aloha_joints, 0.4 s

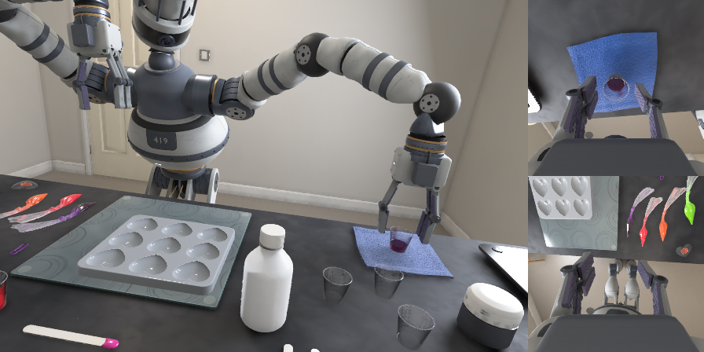R joints 152 21 92 102 122 88 -96, 344 -4 218, 10 13 -99, 2 -99 -13, 71. L joints 156 39 -34 51 4 -70 -57, 393 618 54, 0 0 -100, -10 -100 0, 62. Torso joints 360. Camera 951 395 307, -94 -9 -32, -12 99 9
[2.725, 0.679, -0.587, 0.892, 0.076, -1.220, -0.989, 0.52, 2.656, 0.360, 1.608, 1.786, 2.133, 1.544, -1.682, 0.59, 0.360]

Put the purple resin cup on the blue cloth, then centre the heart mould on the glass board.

[2.822, 0.565, -0.624, 0.916, 0.133, -1.369, -0.927, 0.48, 2.591, 0.266, 1.567, 1.674, 2.037, 1.466, -1.731, 0.59, 0.360]
